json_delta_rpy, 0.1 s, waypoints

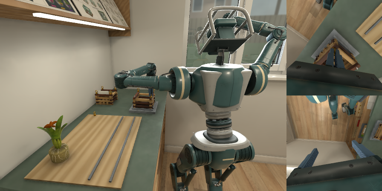R 302 -182 457, 0 0 -100, 0 100 0, 110. L 378 309 149, 0 0 -100, -19 98 0, 5. Base. Camera -757 493 550, 94 -10 -34, -12 -99 -2

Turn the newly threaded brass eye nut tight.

{"right": {"position": {"x": -0.2, "y": 0.0, "z": -0.4}}, "left": {"position": {"x": -0.4, "y": 0.0, "z": 0.8}, "rotation": {"roll": 0.2, "pitch": 0.2, "yaw": -29.0}, "grip": 0.06}, "base": {"forward": -0.4, "left": 0.4, "turn_left": 0.0}}
